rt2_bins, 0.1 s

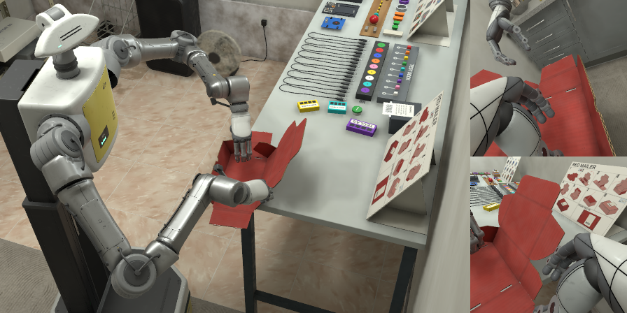R 567 -39 937, -24 43 -87, 88 47 -1, 47, tips 13 19 135, 25 82 136, 6 82 135, -11 83 131. L 500 204 900, 0 1 -100, -26 96 2, 49, tips 13 -18 134, 25 -83 135, 7 -84 135, -11 -84 131. Base. Camera 741 -1289 2240, -13 73 -67, 99 13 -4

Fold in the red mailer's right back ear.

0 132 126 125 134 130 117 141 128 128 128 128 128 128 128 128 128 128 128 128 128 128 128 128 128 128 134 128 128 128 128 128 128 128 128 128 128 128 128 128 128 128
